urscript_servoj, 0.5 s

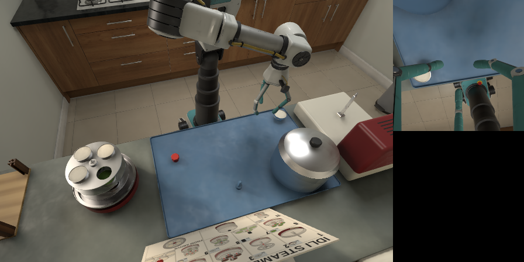R joints 113 17 -113 97 -72 72 28, 462 42 115, 0 -1 -100, -71 -70 1, 64, tips 0 -39 199, 33 19 200, -33 20 199. Torso joints 343. Base. Camera 922 -424 734, -58 21 -79, 36 93 -1
servoj([1.9693, 0.3026, -1.9803, 1.6903, -1.2575, 1.2588, 0.4922])
rq_move(161)
set_thumb([0.000, -0.039, 0.199])
set_index([0.033, 0.019, 0.200])
set_middle([-0.033, 0.020, 0.199])
set_torso([0.343])
set_base([0.000, 0.000, 0.0000])

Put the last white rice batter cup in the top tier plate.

servoj([1.9088, 0.0376, -1.9956, 1.4911, -1.2278, 1.2021, 0.8044])
rq_move(160)
set_index([0.034, 0.020, 0.200])
